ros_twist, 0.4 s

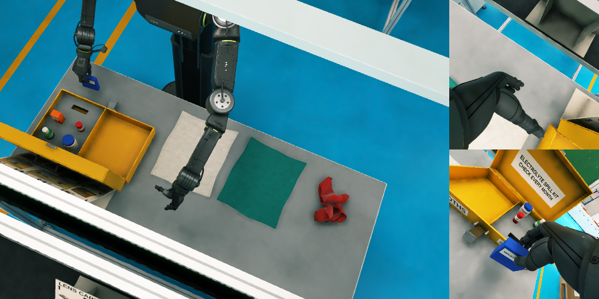R 320 -320 161, 0 0 -100, 100 5 0, 15, tips 12 24 105, 20 51 106, 6 52 105, -8 35 48, -18 34 44. L 695 232 245, 4 -77 -63, -42 -59 69, 81, tips 13 10 103, 18 -89 104, 3 -90 105, -11 -90 102, -24 -88 86. Base. Camera 1056 537 1894, -36 -9 -93, -39 92 6

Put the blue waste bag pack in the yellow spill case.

right_twist: {linear: {x: 0.161, y: -0.019, z: -0.015}, angular: {x: 0.00, y: -0.01, z: -0.09}}
right_gripper: {position: 0.000}
right_thumb: {thumb_x: 0.000, thumb_y: 0.000, thumb_z: 0.000}
right_index: {index_x: 0.000, index_y: 0.000, index_z: 0.000}
right_middle: {middle_x: 0.000, middle_y: 0.000, middle_z: 0.000}
right_ring: {ring_x: 0.000, ring_y: 0.000, ring_z: 0.000}
right_little: {little_x: 0.000, little_y: 0.000, little_z: 0.000}
left_twist: {linear: {x: 0.000, y: 0.000, z: 0.000}, angular: {x: 0.00, y: 0.00, z: 0.00}}
left_gripper: {position: 0.081}
left_thumb: {thumb_x: 0.000, thumb_y: 0.000, thumb_z: 0.000}
left_index: {index_x: 0.000, index_y: 0.000, index_z: 0.000}
left_middle: {middle_x: 0.000, middle_y: 0.000, middle_z: 0.000}
left_ring: {ring_x: 0.000, ring_y: 0.000, ring_z: 0.000}
left_little: {little_x: 0.000, little_y: 0.000, little_z: 0.000}
cmd_vel: {linear: {x: 0.000, y: 0.000}, angular: {z: 0.000}}
